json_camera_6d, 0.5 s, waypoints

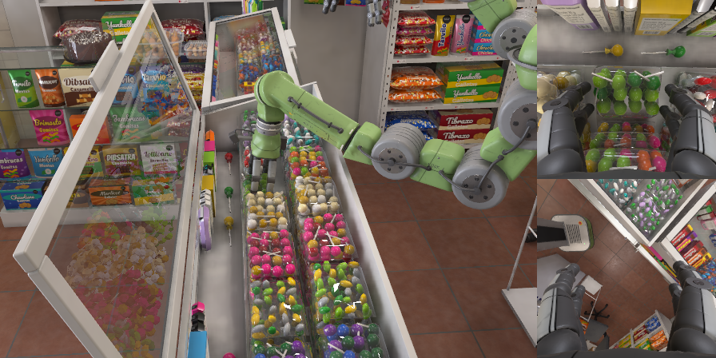R 226 -448 1428, -7 85 53, -75 -39 53, 126, tips 18 -74 147, 18 74 147, -18 74 147, -18 -74 147. L -22 9 1317, -14 84 53, -6 -54 84, 105, tips 18 62 149, 18 -59 149, -18 -58 149, -18 61 149. Camera 832, -1 -84 -54
{"right": {"position": [0.226, -0.448, 1.428], "rotation": [-0.654, 0.364, -0.663, -0.753, -0.392, 0.528], "gripper": 0.126, "thumb": [0.018, -0.074, 0.147], "index": [0.018, 0.074, 0.147], "middle": [-0.018, 0.074, 0.147], "ring": [-0.018, -0.074, 0.147]}, "left": {"position": [-0.022, 0.009, 1.317], "rotation": [-0.988, -0.089, -0.127, -0.059, -0.540, 0.840], "gripper": 0.105, "thumb": [0.018, 0.062, 0.149], "index": [0.018, -0.059, 0.149], "middle": [-0.018, -0.058, 0.149], "ring": [-0.018, 0.061, 0.149]}}

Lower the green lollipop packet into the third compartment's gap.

{"right": {"position": [0.225, -0.448, 1.428], "rotation": [-0.654, 0.364, -0.663, -0.754, -0.391, 0.528], "gripper": 0.126, "thumb": [0.018, -0.074, 0.147], "index": [0.018, 0.074, 0.147], "middle": [-0.018, 0.074, 0.147], "ring": [-0.018, -0.074, 0.147]}, "left": {"position": [-0.041, -0.004, 1.306], "rotation": [-0.988, -0.088, -0.130, -0.062, -0.541, 0.839], "gripper": 0.102, "thumb": [0.018, 0.057, 0.148], "index": [0.018, -0.058, 0.149], "middle": [-0.018, -0.059, 0.148], "ring": [-0.018, 0.059, 0.149]}}
